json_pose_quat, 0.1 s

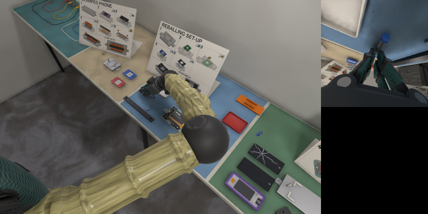R 804 -157 34, 3 67 -74, -100 5 0, 8. Base. Camera 218 -550 856, 52 26 -81, 44 -90 -1
{"arm": {"position": [0.804, -0.157, 0.034], "rotation": [0.258, -0.644, 0.676, 0.249], "gripper": 0.008}, "base": [0.000, 0.000, 0.000]}

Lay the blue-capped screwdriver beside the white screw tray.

{"arm": {"position": [0.804, -0.157, 0.035], "gripper": 0.006}}
